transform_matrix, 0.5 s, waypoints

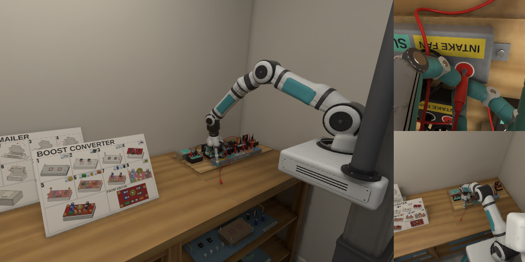R 694 6 51, 2 -22 -98, 82 56 -10, 10, tips 0 -11 132, 101 -33 138, 8 12 132, -8 11 132, -106 -35 135. Base. Camera -201 865 570, 76 -59 -28, -61 -79 4
matrix: -0.571 0.820 0.023 0.694 0.799 0.562 -0.215 0.006 -0.189 -0.105 -0.976 0.051; gripper: 0.010; thumb: 0.000 -0.011 0.132; index: 0.101 -0.033 0.138; middle: 0.008 0.012 0.132; ring: -0.008 0.011 0.132; little: -0.106 -0.035 0.135
base: 0.000 0.000 0.000

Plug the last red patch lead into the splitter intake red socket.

matrix: -0.573 0.819 0.011 0.688 0.816 0.572 -0.082 0.008 -0.074 -0.038 -0.997 0.050; gripper: 0.008; thumb: 0.000 -0.010 0.131; index: 0.101 -0.032 0.139; middle: 0.007 0.009 0.130; little: -0.106 -0.035 0.136
base: 0.000 0.001 0.000
